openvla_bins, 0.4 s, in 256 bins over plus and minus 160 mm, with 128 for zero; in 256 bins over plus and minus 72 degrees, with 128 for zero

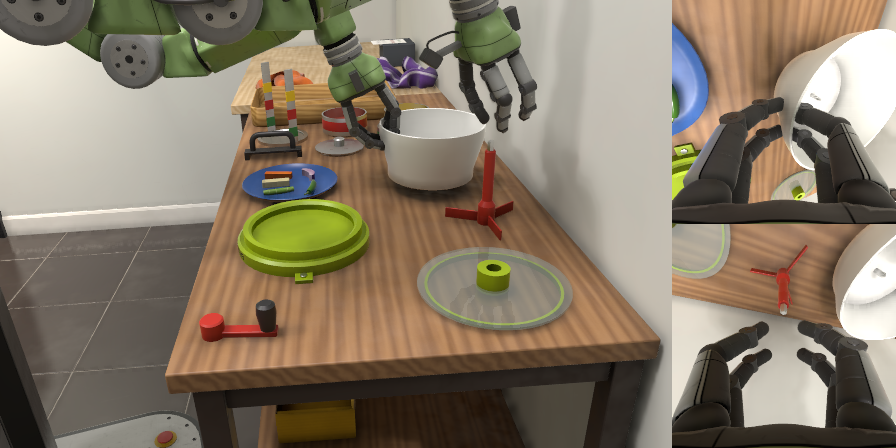R 239 -160 836, 37 78 50, -31 -41 86, 31, tips 18 -24 146, 18 23 147, -18 23 147, -18 -23 147. L 80 -148 1007, 42 80 42, 90 -40 -14, 0, tips 18 6 145, 18 -6 146, -18 -6 146, -18 6 146. Base. Camera 410, -5 -90 -44

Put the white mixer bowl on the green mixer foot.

128 128 128 128 128 128 64 128 128 128 128 128 128 128 128 128 128 128 128 116 69 138 127 120 125 0 128 128 128 128 128 128 128 128 128 128 128 128 128 128 128
